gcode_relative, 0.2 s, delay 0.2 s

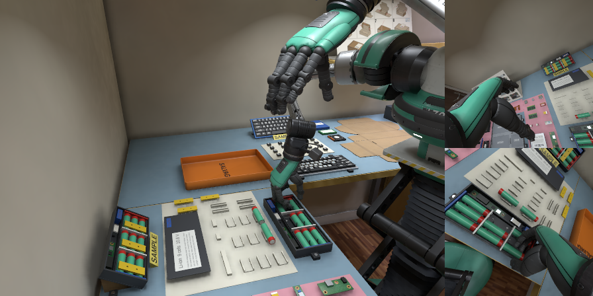R 342 -203 33, -41 11 -90, 88 -22 -43, 25, tips 15 26 124, 24 67 126, 6 65 124, -10 41 62, -21 39 57. L 518 -9 409, 0 0 -100, -100 0 0, 96, tips 15 12 123, 21 -106 124, 4 -106 125, -13 -107 122, -28 -104 102. Base. Camera 833 347 531, -39 -82 -41, -90 44 -3

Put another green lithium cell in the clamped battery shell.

T1 G91 G1 X3.2 Y-0.6 Z17.7 A-0.1 B-0.6 C0.0 S29.5
T1 M100 (middle) 0.0 -1.1 -0.1
T1 M100 (ring) 0.0 0.4 1.2
T1 M100 (little) -0.1 0.0 1.1
